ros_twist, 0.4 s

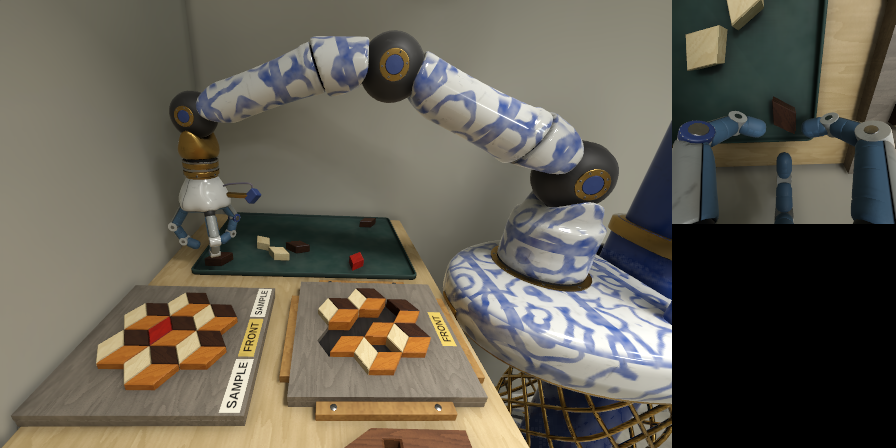R 679 -69 36, 0 1 -100, 52 85 1, 43, tips 0 -30 133, 25 15 133, -25 15 133. Base. Camera 462 467 338, -5 -91 -41, -100 3 5

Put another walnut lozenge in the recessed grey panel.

twist: {linear: {x: -0.001, y: 0.004, z: -0.030}, angular: {x: -0.03, y: 0.00, z: 0.02}}
gripper: {position: 0.043}
thumb: {thumb_x: 0.000, thumb_y: 0.000, thumb_z: 0.000}
index: {index_x: 0.000, index_y: 0.000, index_z: 0.000}
middle: {middle_x: 0.000, middle_y: 0.000, middle_z: 0.000}
cmd_vel: {linear: {x: 0.000, y: 0.000}, angular: {z: 0.000}}
